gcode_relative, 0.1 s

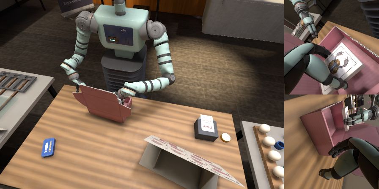R 397 -197 881, 49 -8 -87, 15 99 0, 42, tips 13 12 105, 17 66 106, 4 67 105. L 404 56 888, 0 0 -100, 10 99 0, 71, tips 13 2 105, 18 -82 105, 4 -82 105. Base. Camera 943 298 1689, -62 -9 -78, -19 98 4

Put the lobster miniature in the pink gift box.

T2 G91 G1 X2.0 Y-1.0 Z-11.0 A0.0 B0.0 C0.0 S56.6
